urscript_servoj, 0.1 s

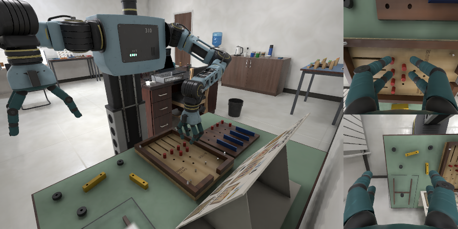R joints 83 111 -77 134 96 -92 -67, 290 -410 1079, 0 0 -100, 0 100 0, 112, tips 19 -66 131, 19 66 131, -19 66 131, -19 -66 131. L joints 60 28 -93 104 61 -81 -100, 362 48 856, -3 0 -100, 100 1 -3, 36, tips 19 26 131, 19 -26 131, -19 -25 131, -19 25 131. Torso joints 781. Base. Camera 786 -434 1256, -68 61 -41, 67 74 -2
servoj([1.4417, 1.9448, -1.3462, 2.3412, 1.6767, -1.6127, -1.1673]) # right
rq_move(0) # right
set_thumb([0.019, -0.066, 0.131]) # right
set_index([0.019, 0.066, 0.131]) # right
set_middle([-0.019, 0.066, 0.131]) # right
set_ring([-0.019, -0.066, 0.131]) # right
servoj([1.0507, 0.4864, -1.6293, 1.8238, 1.0722, -1.4059, -1.7384]) # left
rq_move(173) # left
set_thumb([0.019, 0.026, 0.131]) # left
set_index([0.019, -0.026, 0.131]) # left
set_middle([-0.019, -0.025, 0.131]) # left
set_ring([-0.019, 0.025, 0.131]) # left
set_torso([0.781])
set_base([0.000, 0.000, 0.0000])

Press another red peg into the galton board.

servoj([1.4418, 1.9455, -1.3456, 2.3396, 1.6764, -1.6138, -1.1691]) # right
servoj([1.0574, 0.8009, -1.6660, 2.0313, 1.0520, -1.3368, -1.8110]) # left
rq_move(172) # left
set_middle([-0.019, -0.026, 0.131]) # left
set_ring([-0.019, 0.026, 0.131]) # left
